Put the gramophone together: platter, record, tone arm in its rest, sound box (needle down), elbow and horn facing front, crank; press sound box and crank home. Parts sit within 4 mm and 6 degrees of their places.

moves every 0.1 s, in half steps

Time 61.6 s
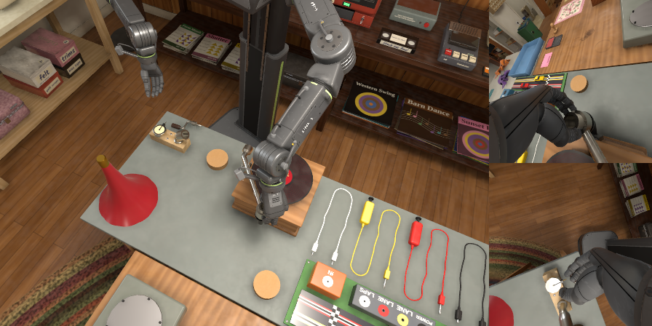C559 R421705446501567425499575567019t512523605i518555606m503555605r490555602l477557592e392649527 L520701334489596524470474592026t509482604i520444604m504443604r491463547l482465543e556621402

Lt500501500i500499500m500499500
L499510503502500499500t500501500i500499500
Lt500502500i500499500m500498500
Lt501501500i500498500m500497500
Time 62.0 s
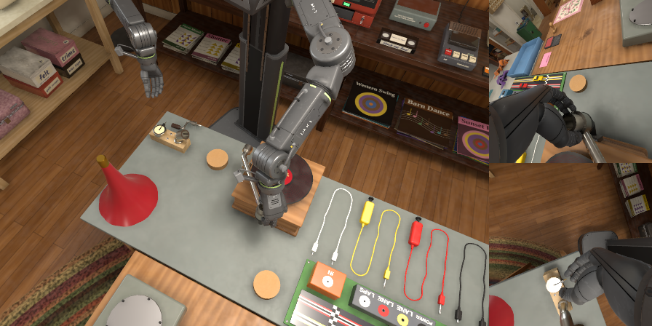C559 R421705445501567426499574567019t512523605i518555606m503555605r490555602l477557592e392649528 L519702334489596525470473592031t508485604i520442604m504442604r491463547l482465543e556622402

Lt502505499i500494500m500494500r500501501l500500501
Lt504508500i500490501m501490501r500500503l500501503
Lt504507500m501493501r500501504l500502505
Lt503502501r500503504l500500503
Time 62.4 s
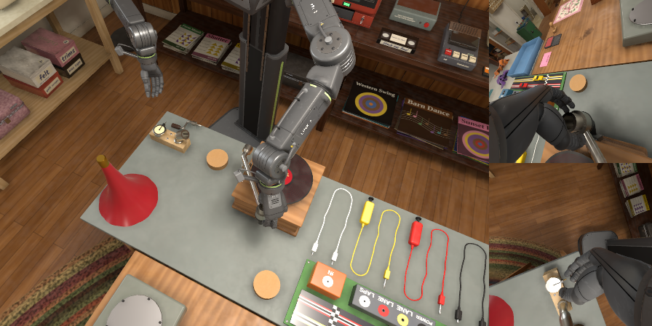C559 R421705445501567426499574567019t512523605i518555606m503555605r490555602l477557592e392649528 L520702334489596525470473592047t512492604i520432605m505433605r491464551l482467546e556622402

L501492502m501498501r500502503l500500502
L503472497r500500502l500500501
L506450492t500498500r500500502l500500501
L508432487t500499500l500500501
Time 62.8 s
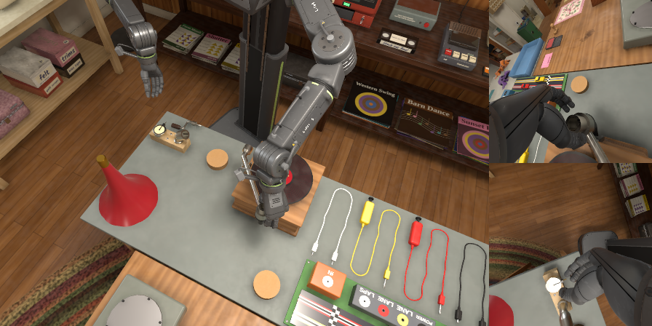C559 R421705445501567426499574567019t512523605i518555606m503555605r490555602l477557592e392649528 L520698333489596525470473592047t513491604i520432605m505431606r492466553l481467548e557621403

L508428487r500500502l501500501e501470497
L505444490t500499500r500500502l501500501e497476499
hold
Ll500500501
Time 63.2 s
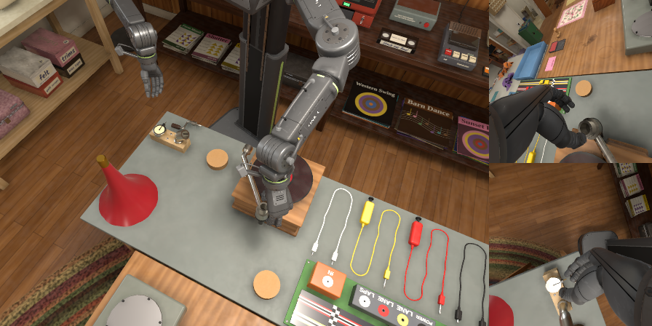C559 R421705445501567426499574567019t512523605i518555606m503555605r490555602l477557592e392649528 L521690331489596525470473592046t513490604i520432605m505431606r492466555l482467549e558617403

L501494502
hold
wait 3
Rt500497501i500505501m500502501r500499500
Rt500487502i501516502m501510502r500490494l501496499
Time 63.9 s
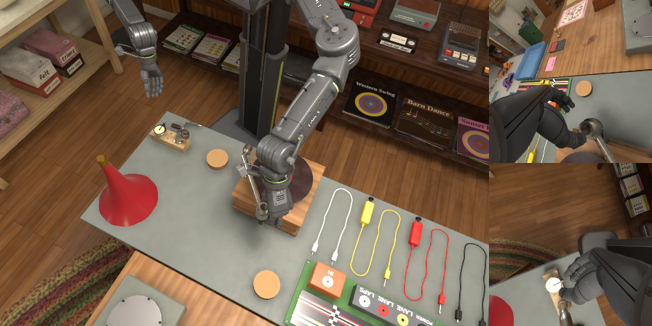C559 R421705445501567426499574567020t512523605i518556606m503555605r490555602l477557592e392649528 L521690331489596525470473592046t513490604i520432605m505431606r492466556l482467549e558616403

Rt500475501i501526501m501523502r501481480l504482489
Rt501471498i502526498m502529500r502479462l506475473
Rt501478496i501519496m502524498r501490462l504482464
Rr500498475l501494473
